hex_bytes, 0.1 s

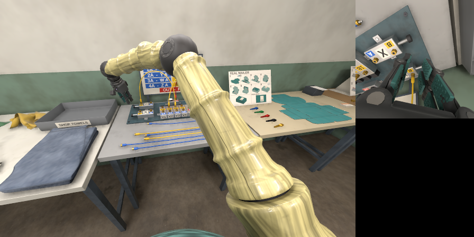R -353 362 763, 8 93 35, -85 -11 51, 27. Base. Head -18 34. Camera 510, 0 57 82, 100 0 0

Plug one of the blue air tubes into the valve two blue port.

8B874279D7D58A7896C2D800800800800800
